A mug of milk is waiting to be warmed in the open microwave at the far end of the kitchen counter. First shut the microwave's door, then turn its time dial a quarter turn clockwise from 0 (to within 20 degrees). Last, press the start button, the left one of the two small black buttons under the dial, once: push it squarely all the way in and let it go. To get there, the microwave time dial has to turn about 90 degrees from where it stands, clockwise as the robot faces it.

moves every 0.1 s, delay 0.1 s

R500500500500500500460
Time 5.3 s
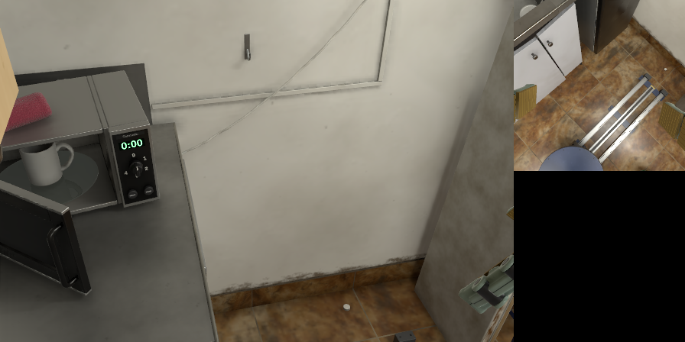C535 R581625370471592525562498579176e658463285

R496500501500500500460
R490501501501499501460
R480503503502498501460
R473504503503497502460
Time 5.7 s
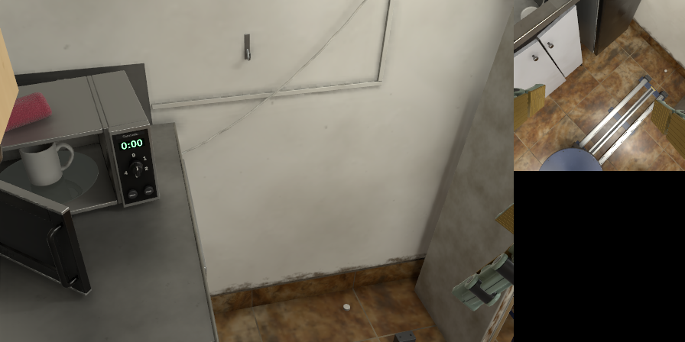C535 R579626371471592526562497579158e657463286

R463506505503496503460
R456506506504495504460
R450506507505495504460
R446506506505495505460
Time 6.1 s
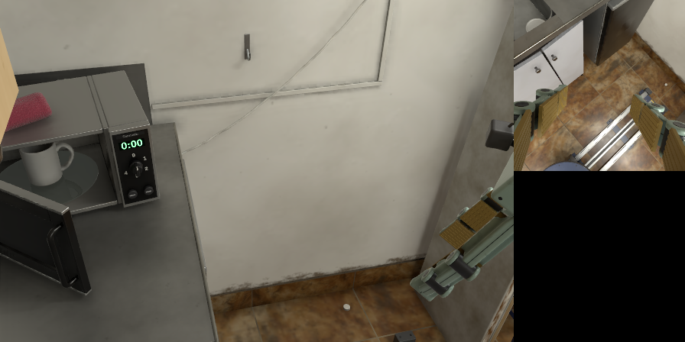C535 R563628373467590529557495582093e649465292

R444506505505495506460
R444507505506494506460
R443506504506495506460
R442504504506495506460
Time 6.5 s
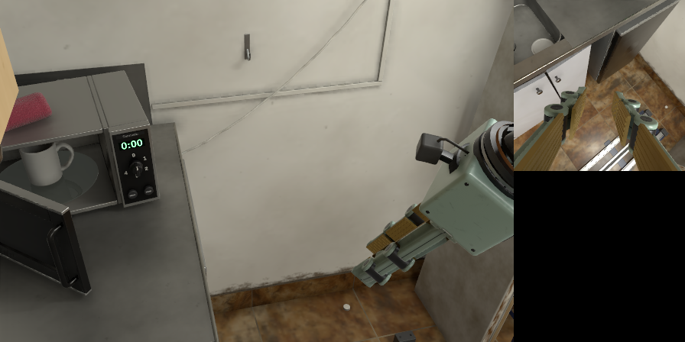C535 R541632377460586532551492586035e635468300

R441503504506496506472
R440503503507496507500
R441504503506497507500
R442504504506497508500
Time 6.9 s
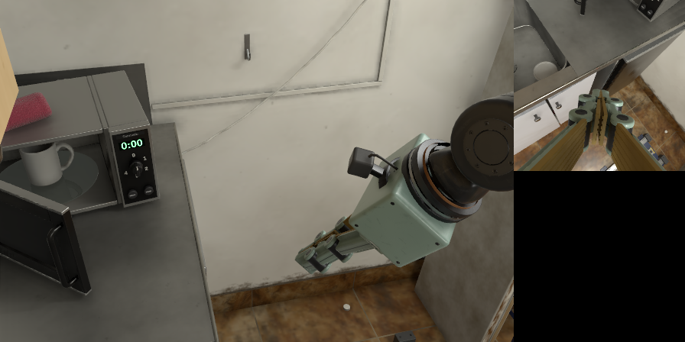C535 R519635380452580536547488587000e620473307

R443505505506497508500
R444506505506497508500
R445506506506498509500
R445506507505498509500
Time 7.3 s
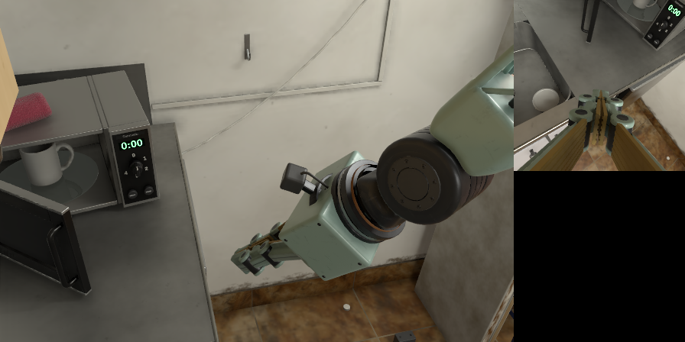C535 R496637382445573540545486588000e605480311

R445506507505498509500
R445506508505498509500
R446506507505499510500
R446507508505499510500
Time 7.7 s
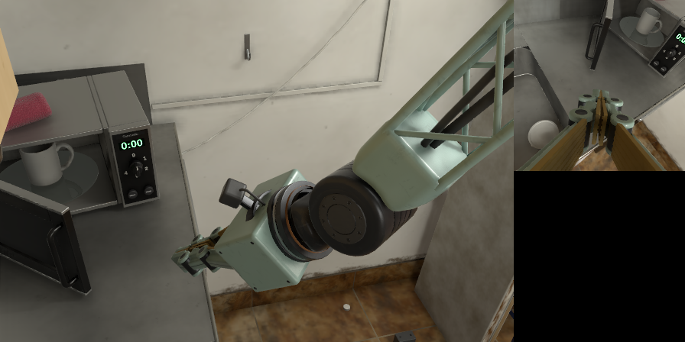C535 R476640384438566543545485588000e590489315

R446507507506499510500
R446507507506499511500
R446506507506499511500
R448506507505499511500
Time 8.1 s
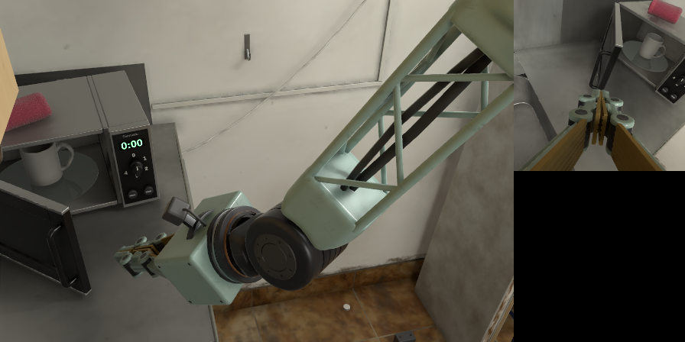C535 R451643387429553546546485587000e574500318

R452506507505499510500
R459506506504499509500
R468504505504499508500
R476502503503499506500
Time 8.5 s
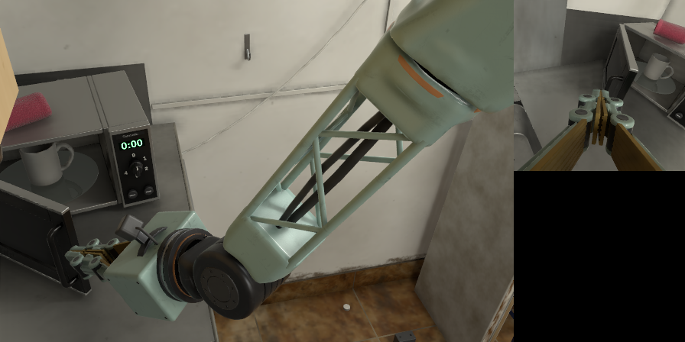C535 R434645390424544548547486587000e561512321

R485501503502499504500
hold
hold
R501499500
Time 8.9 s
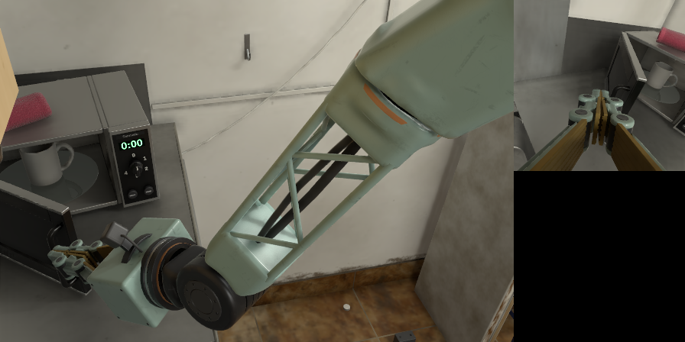C535 R427646391421538549547486587000e556518322

hold
R496501502502500500500
R491502505503499499500
R482504508506497497500
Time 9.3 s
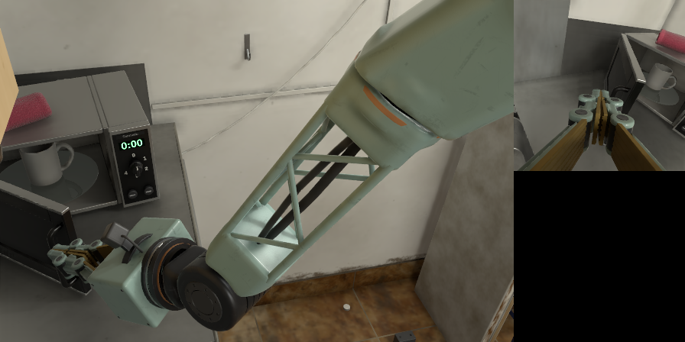C535 R426646391421537549547485587000e556518322

R476505512508496496500
R472507516511496495500
R472508521514496494500
R478507526516496492500
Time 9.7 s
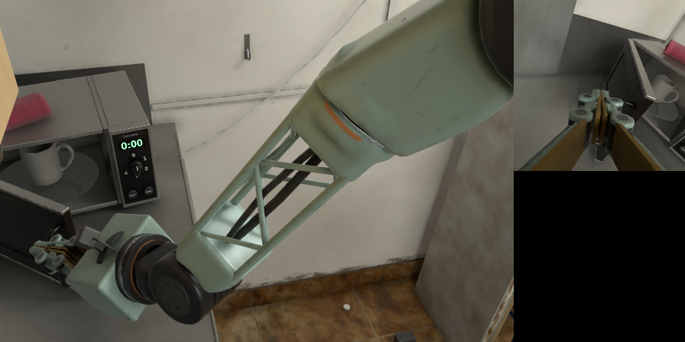C535 R416649397421537550541471586000e551524324

R485507529516496492500
R495506531517497492500
R503506533518499491500
R509505535518500491500
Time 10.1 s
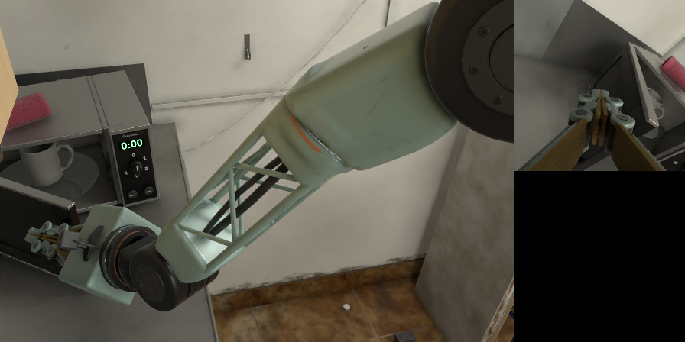C535 R411651407423535553532450580000e547533329

R512504536517501491500
R511504537517502491500
R509505536517502491500
R507505537517503491500
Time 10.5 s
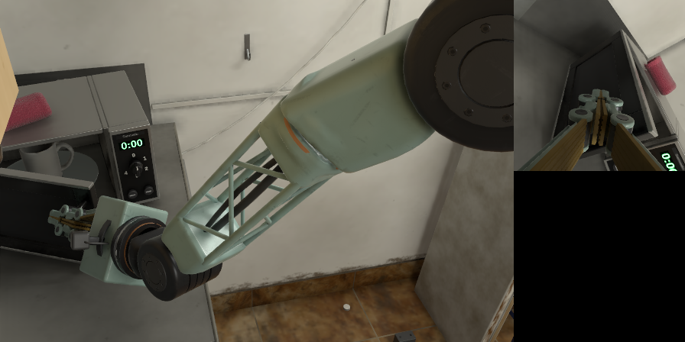C535 R415653424428530562523426563000e545538335

R505504538516504491500
R501505538516505490500
R499505537516505490500
R498505537516505489500
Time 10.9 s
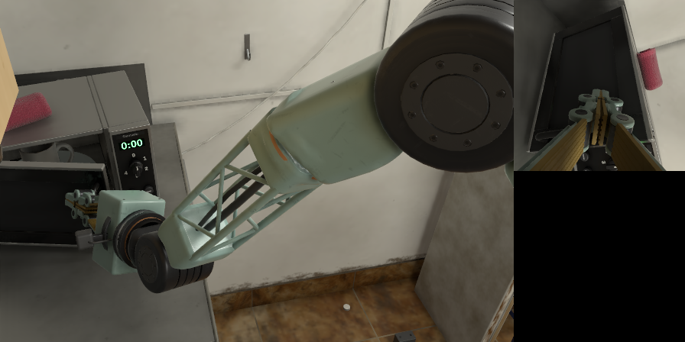C535 R416655437434526570515412546000e543546340

R496505537515506489500
R495505534514506489500
R493505528512505490500
R493504523510504492500
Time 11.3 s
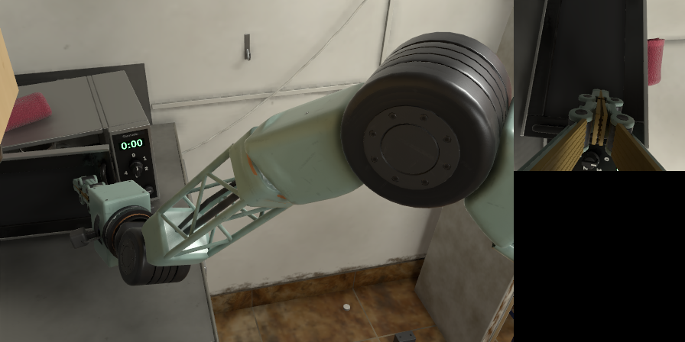C535 R415657454444520580500403524000e538558344

R494503520508503494500
R495502516506502496500
R496501513504501498500
R495500511
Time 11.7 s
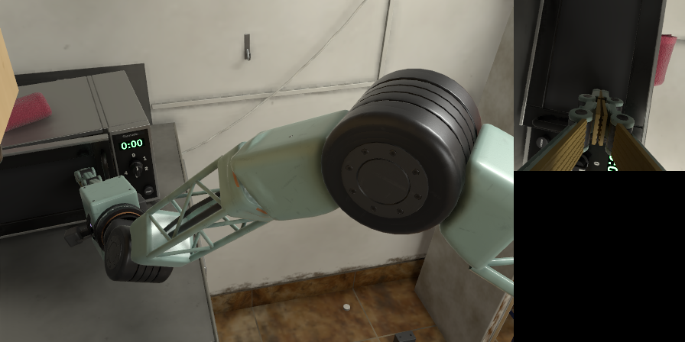C535 R412658462448517584492401514000e535568347

R495501512
R494501512
R493501513
R493501513
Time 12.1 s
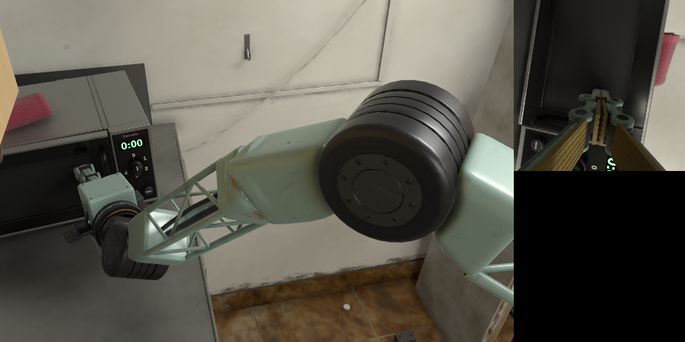C535 R411658465449516585492401513000e534571348

hold
hold
R496501506
R499501500501500501500
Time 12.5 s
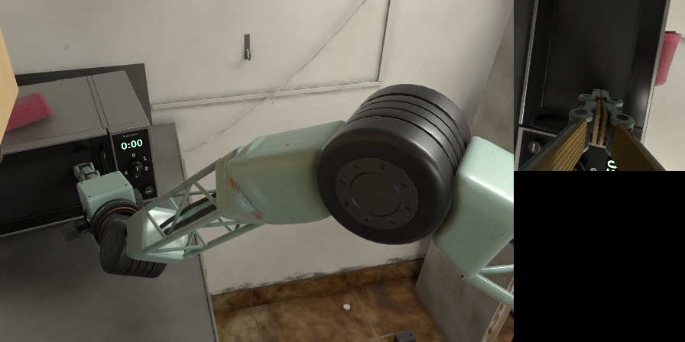C535 R411658466449516585492401513000e534572349

R502501491
R508501480501501501500
R513499471502502501500
R520502470503504501500
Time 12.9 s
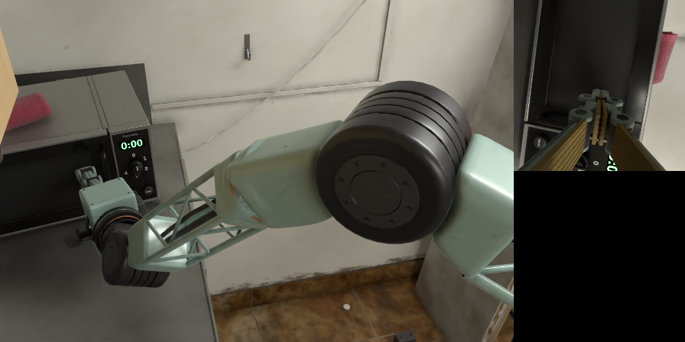C535 R413659461450513586493401512000e534571347

R529504476504505502540
R536506490504506502540
R539507504505506502540
R539507513505507502540
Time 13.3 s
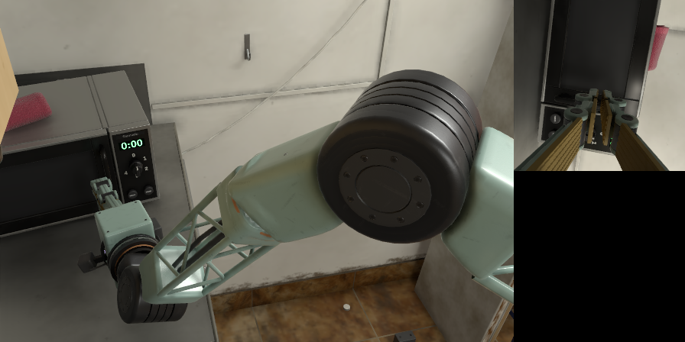C535 R423660453454508588496400507006e533566342

R537508515504506503534
R529505516504505502500
R521504518503505502500
R509503519
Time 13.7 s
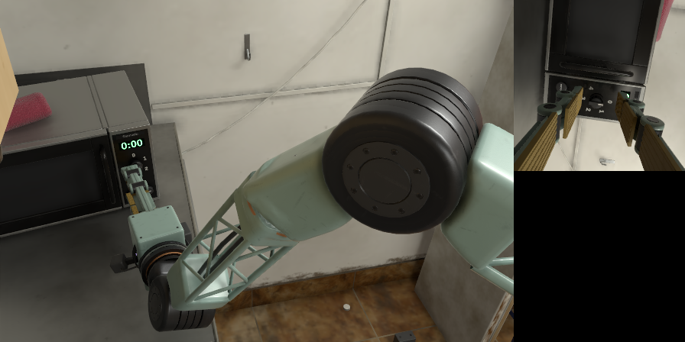C535 R438663459459502591499400502054e535567346

R501502518
R496500518501501500500
R494500518
R495500515
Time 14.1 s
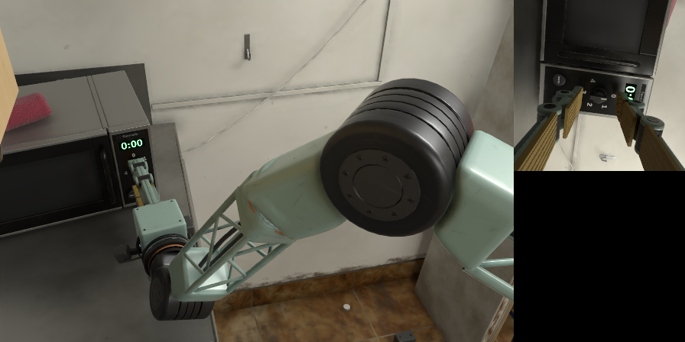C535 R439663466462500593500400500054e535572350

R496500511
R498500506
R499500502
R500500500
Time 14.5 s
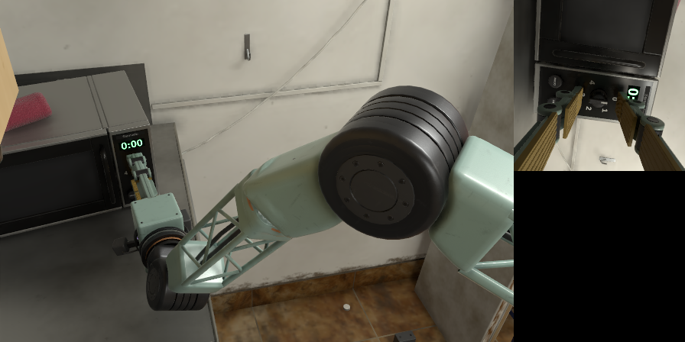C535 R437663472463500593500400500054e536575353

hold
R500500500500500500484
hold
R500500500500500500461
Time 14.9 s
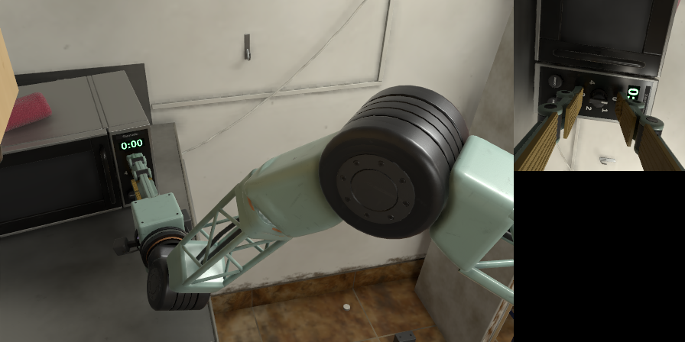C535 R437663471462500593500400500053e536575353

hold
hold
hold
R500499500499500502500
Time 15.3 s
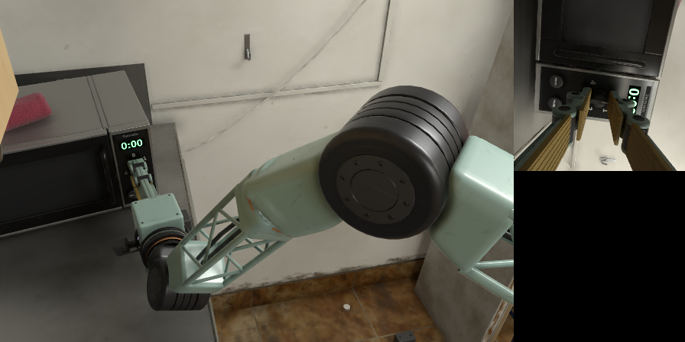C535 R437664471462500593500400500028e536575353

R500499500496500509500
R500499500493500518500
R500499500488500528500
R500499500486500535500
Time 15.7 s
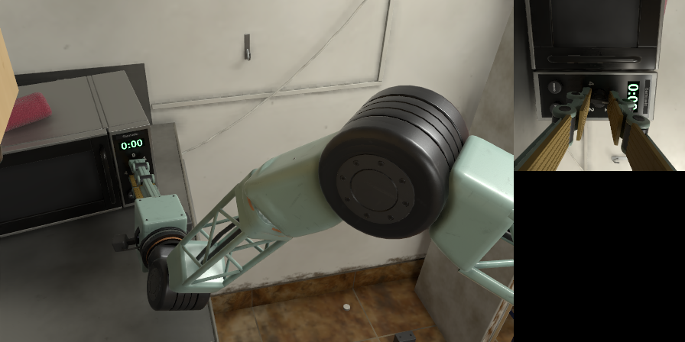C535 R437664471462500593512401505027e536575353

R500499500484500539500
R500499500484500539500
R500500500484500539500
R500500500484500539500
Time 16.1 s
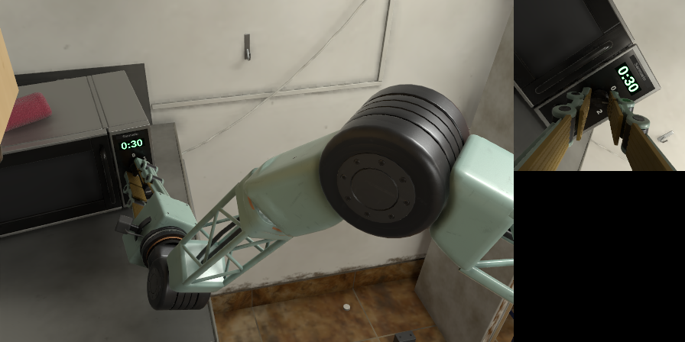C535 R438664471462500593565429527027e536574353

R500500500484500539500
R499500500486500536500
R499500500488500531500
R499500500491500523500
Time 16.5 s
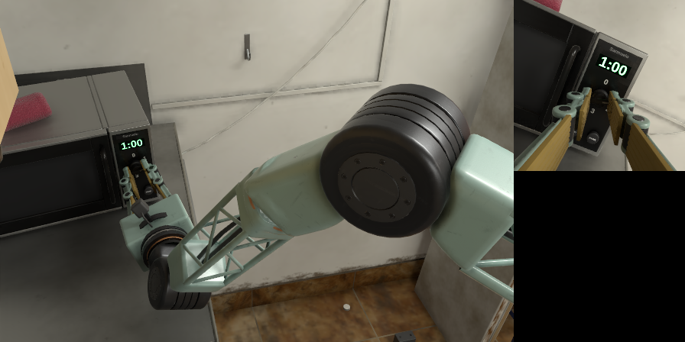C535 R438664471462500593590478537027e536574353

R499500500493500516520
R499500500497500509500
R499500500499500503500
hold
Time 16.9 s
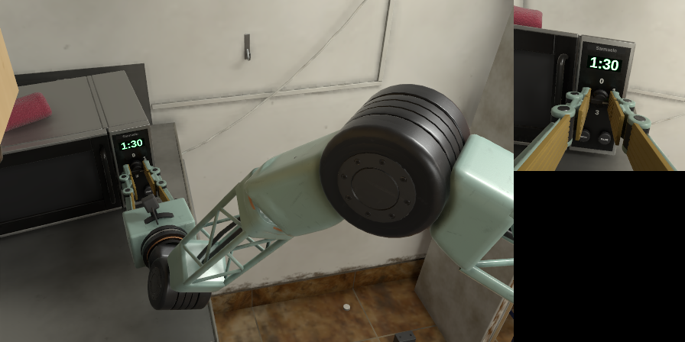C535 R437663471462500592592500538035e536574353

hold
hold
hold
hold
R503500492
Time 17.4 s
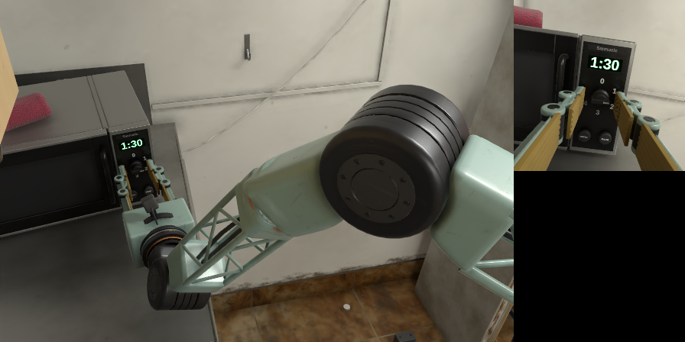C535 R437663471462500592592500538048e536575353

R506501485
R506509480497500499500
R503521483494501498460
R497530490491501497460
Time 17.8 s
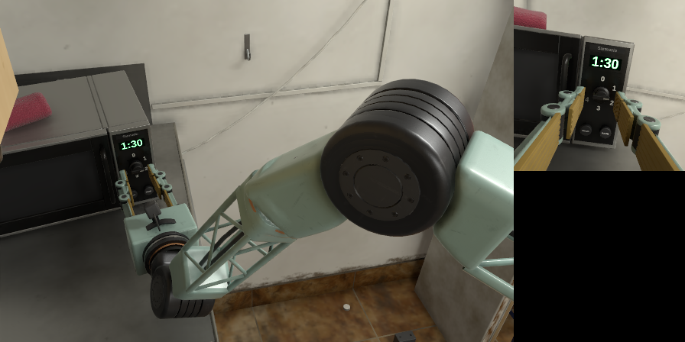C535 R439665466461501592592500539048e536572351

R492535498490500496460
R490533503490500496500
R490526505492499496462
R492515508495499497500
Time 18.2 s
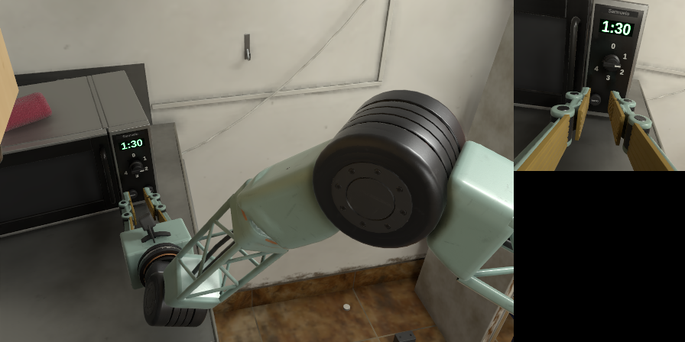C535 R437678465463514592593500537024e534575349

R493507513497499499500
R494503513
R495501512
R497500510499499500500
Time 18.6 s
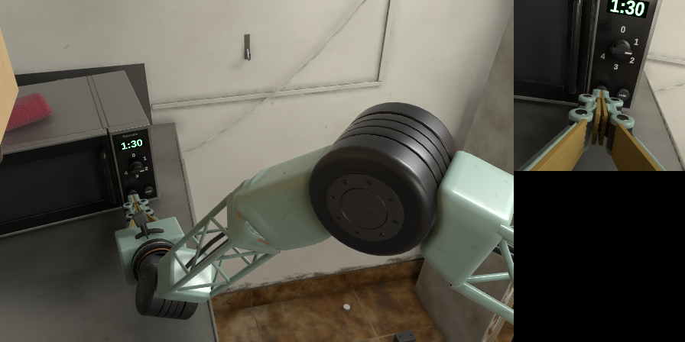C535 R433682469463519591593500538000e533579352

R497499510
R497499508
R497499507
R497499506
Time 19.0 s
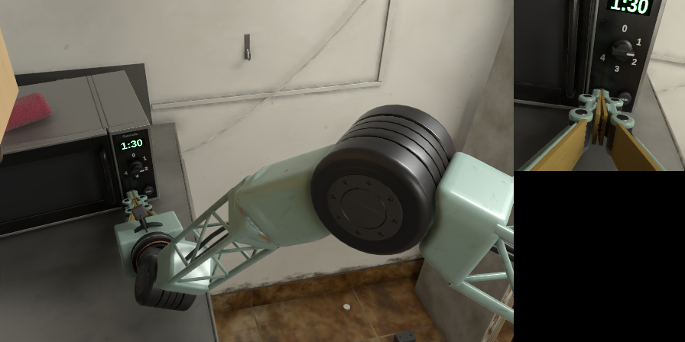C535 R432682472463520591592500538000e534580353

R497499506
hold
hold
R496499507
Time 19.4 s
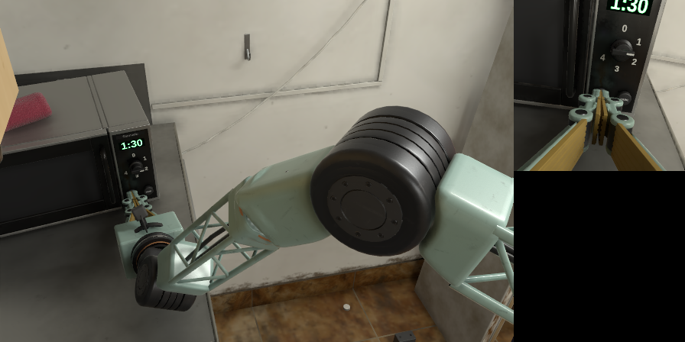C535 R432682472463520591592500538000e534581353

R496499509
hold
hold
R495499510
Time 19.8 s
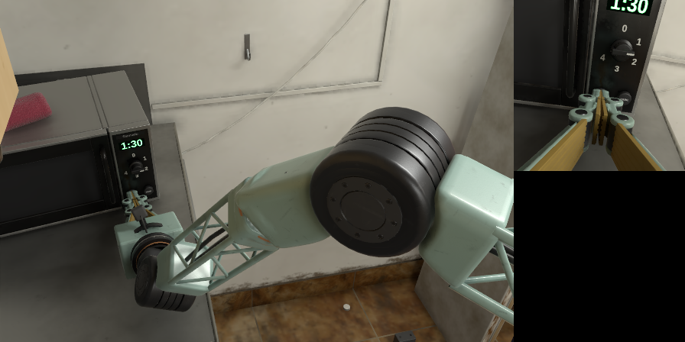C535 R432682472463519591593500538000e534581353

R495499511
hold
hold
R498499504
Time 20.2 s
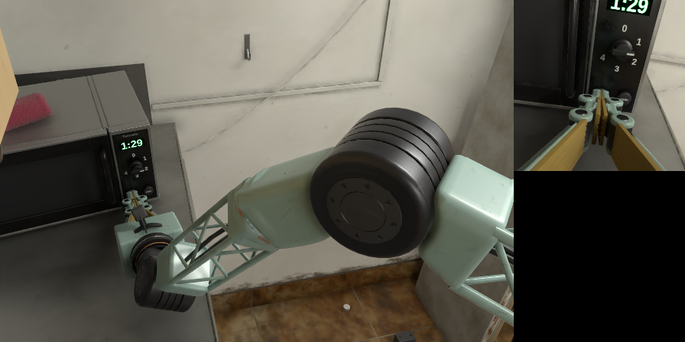C535 R432682472463519591593500538000e534581353

R502499495
R507497483
R512494472499499499540
R514485467497498498540
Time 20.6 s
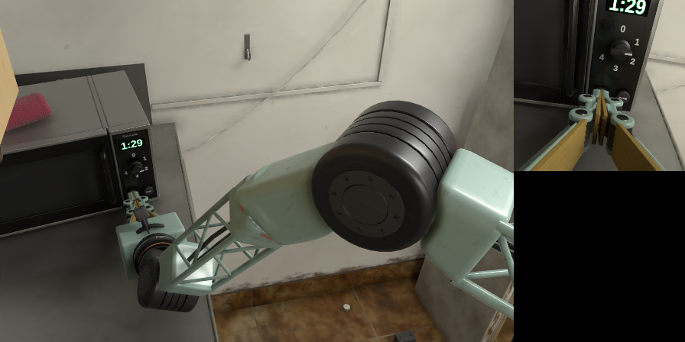C535 R434682470462520590592500539000e534578353

R513475467495496497540
R512466470493495496540
R511463472491494495540
R510464476492494496540
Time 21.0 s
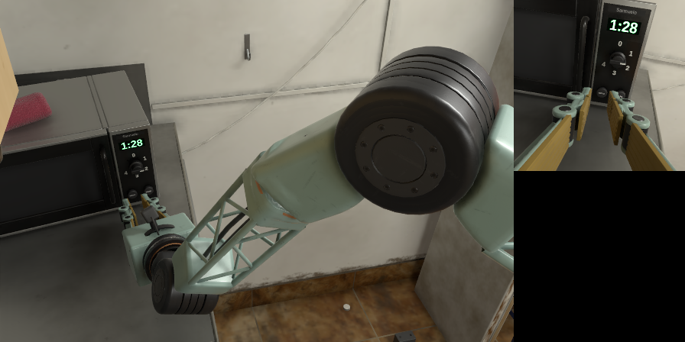C535 R439673456457525587590500545035e539559347

R509470480493495496540
R506479484494496497540
R504484488495498498538
R502492494497499499500
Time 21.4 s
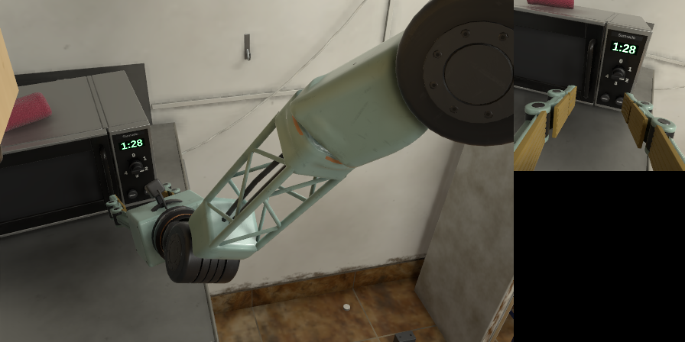C535 R442662448452534581586499551074e548540342

hold
hold
R500500500
hold
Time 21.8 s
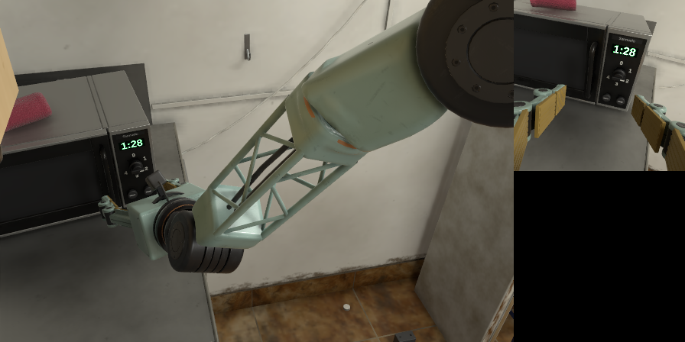C535 R443659446452537579585500552105e550537341

hold
hold
hold
hold
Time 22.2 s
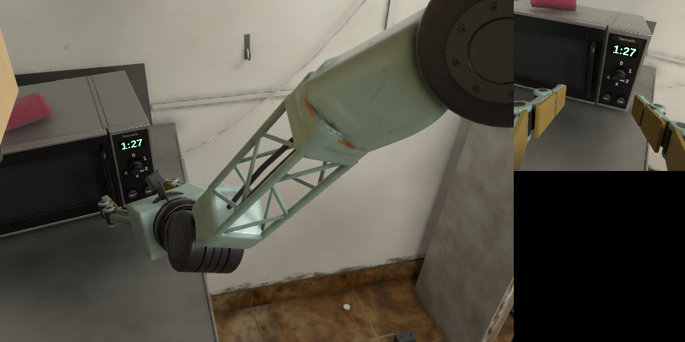C535 R443659446452537579585500552105e550537341

hold
hold
hold
hold
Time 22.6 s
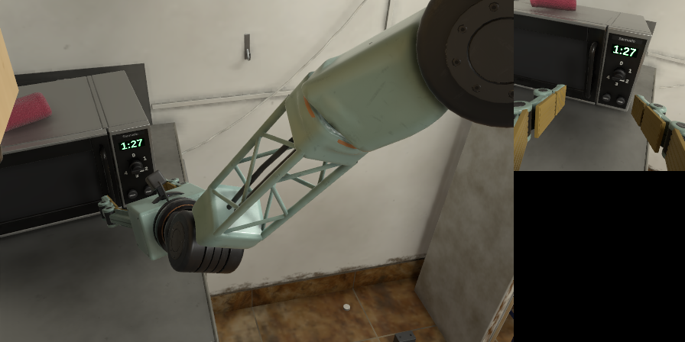C535 R443659446452537579585500552105e550537341

hold
hold
hold
hold
